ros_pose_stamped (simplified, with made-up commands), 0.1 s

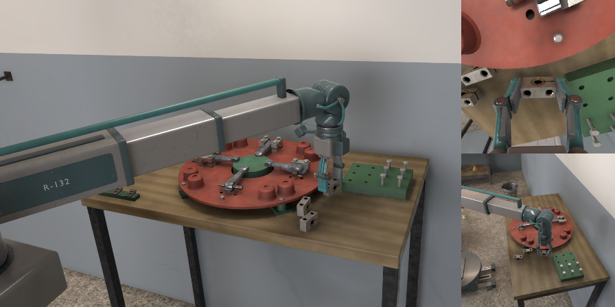R 712 -483 867, 0 0 -100, 95 -32 0, 49. Camera -374 -805 1468, 80 44 -41, 44 -89 -9
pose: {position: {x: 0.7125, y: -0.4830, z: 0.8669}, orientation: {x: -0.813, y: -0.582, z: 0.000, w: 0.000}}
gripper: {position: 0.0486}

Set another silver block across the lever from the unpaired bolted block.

pose: {position: {x: 0.7115, y: -0.4753, z: 0.9159}, orientation: {x: -0.751, y: -0.660, z: 0.000, w: 0.000}}
gripper: {position: 0.0377}
